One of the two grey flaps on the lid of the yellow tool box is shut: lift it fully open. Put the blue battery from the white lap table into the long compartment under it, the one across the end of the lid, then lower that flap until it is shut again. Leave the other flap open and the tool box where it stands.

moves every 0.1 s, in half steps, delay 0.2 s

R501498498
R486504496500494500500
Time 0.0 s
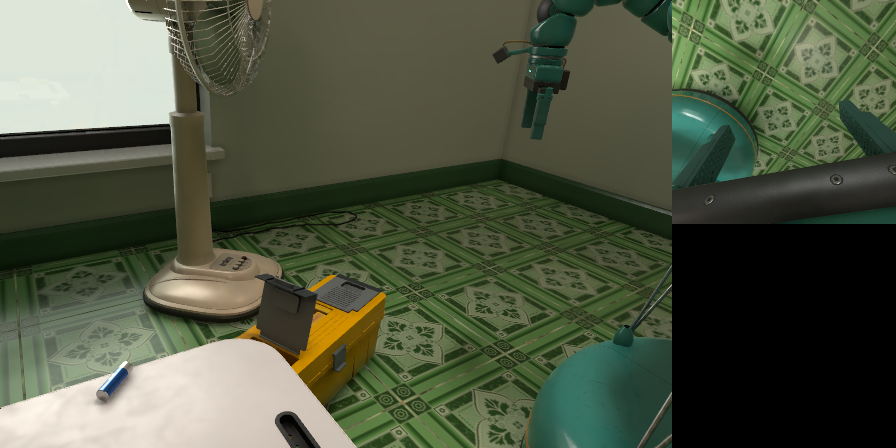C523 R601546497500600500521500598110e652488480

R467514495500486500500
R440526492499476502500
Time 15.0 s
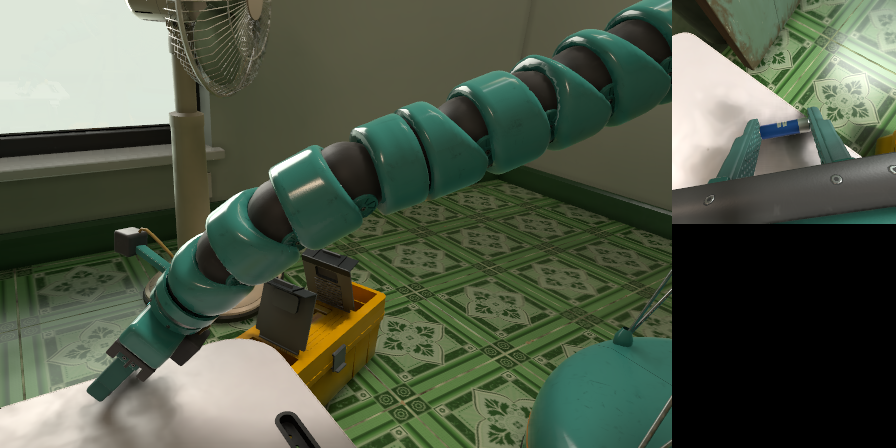C523 R442593364436576509514500599049e532522370

R529472534505494498500e529532555
R534492553508490492500
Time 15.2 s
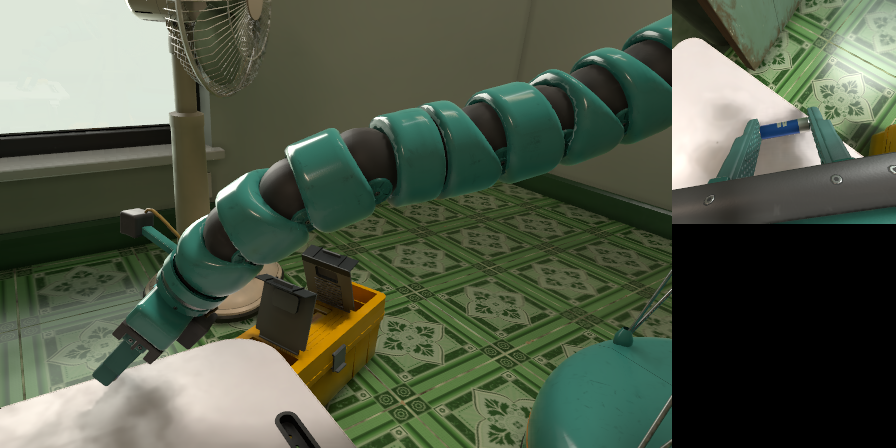C523 R443589364436576509514500599049e536524371

R539500562508488490500
R545502578508486486500
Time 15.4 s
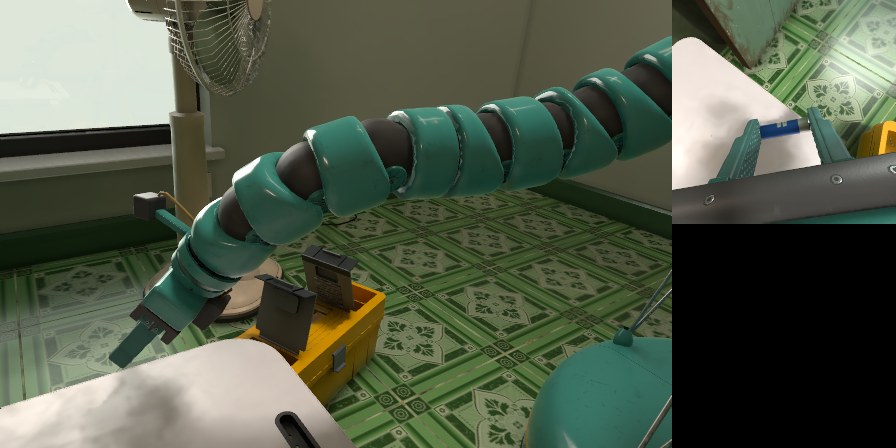C523 R447585368437577509511497599049e540527377

R555504590509482484500
R561504597510480482500
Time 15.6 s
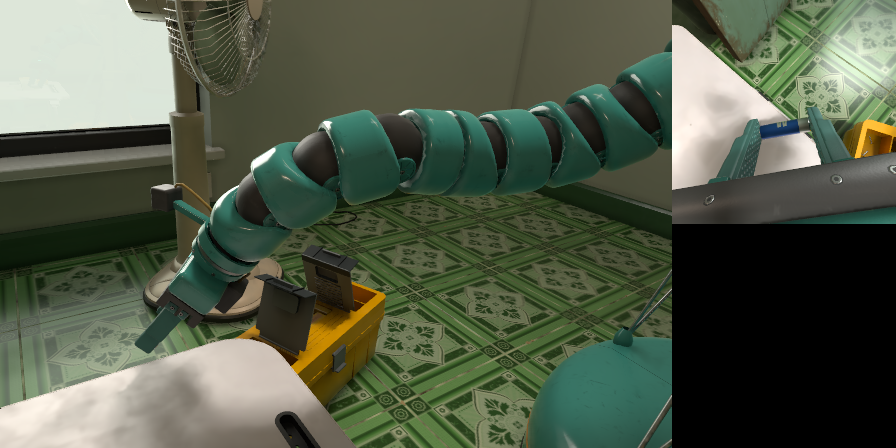C523 R452585375440579509506493600049e542531387

R560504599510480482500
R558504598510480482500
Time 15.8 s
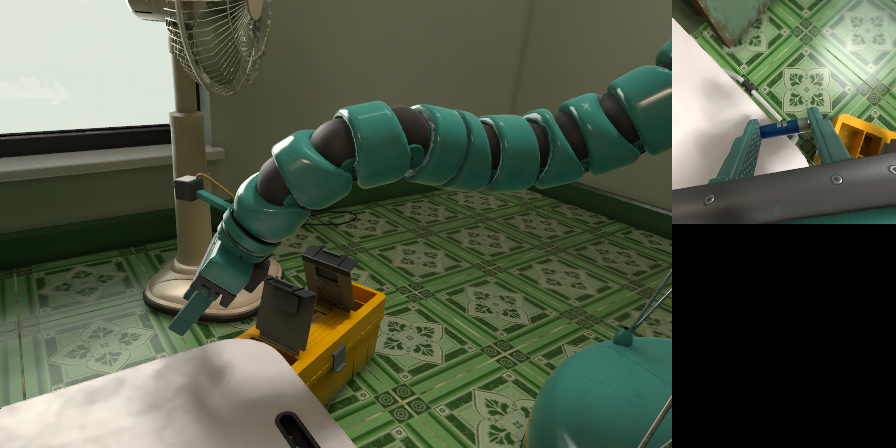C523 R458585385443582508499490599049e545534399

R563504598510480480500
R561500597510480482500e529488597
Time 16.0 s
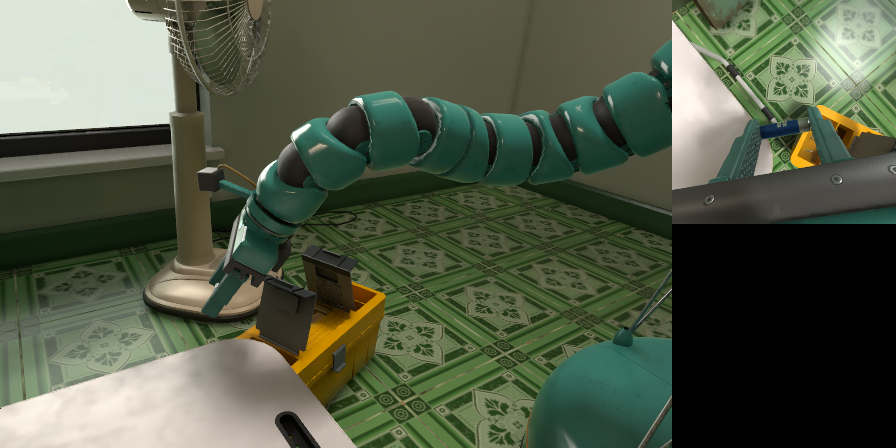C523 R463585392447584507493487599049e548535411

R560502599508480482500e530484595
R561502597507480483500
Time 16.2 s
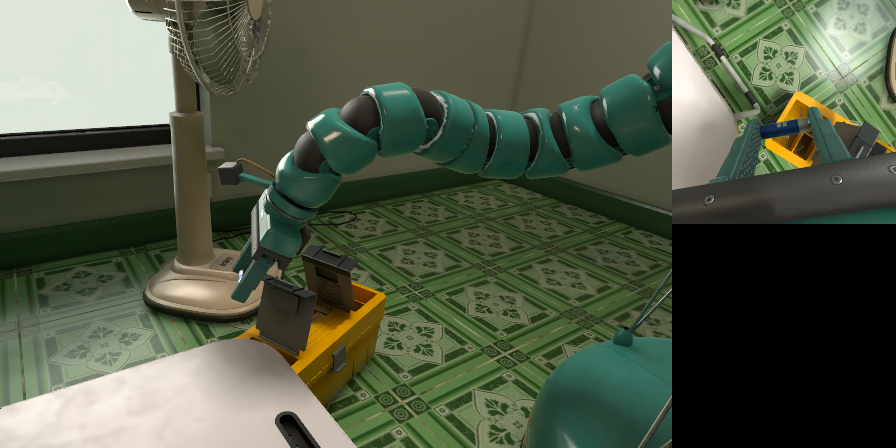C523 R470586402452587507484484597049e551535421

R561500597507480483500
R561502597507478483500
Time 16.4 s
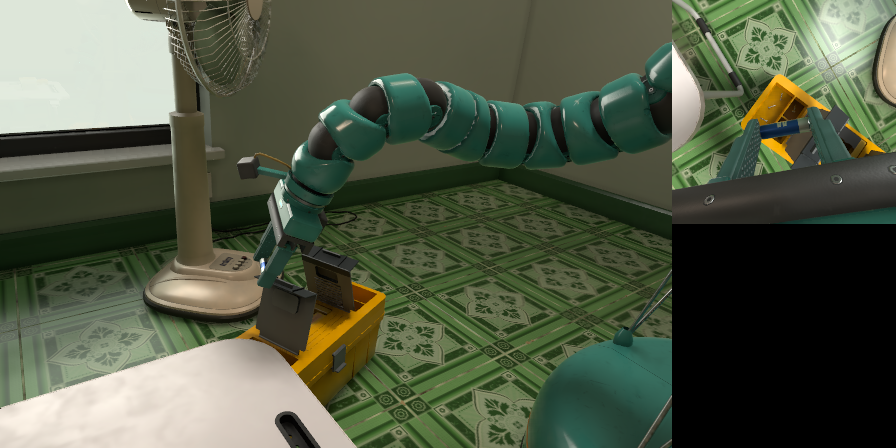C523 R478586415458591506474482595049e554533431

R561502597505478483500
R563504598505480483500
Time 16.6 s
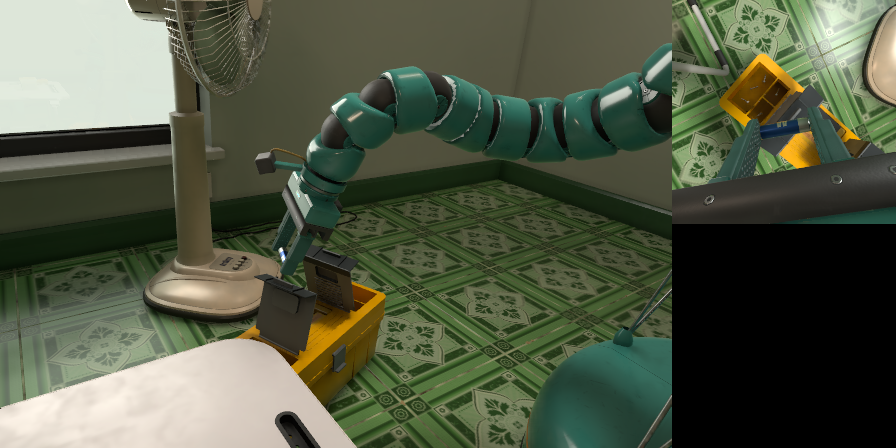C523 R484586425463593505465481592049e558532440

R562506600505480483500
R562508600504478484500
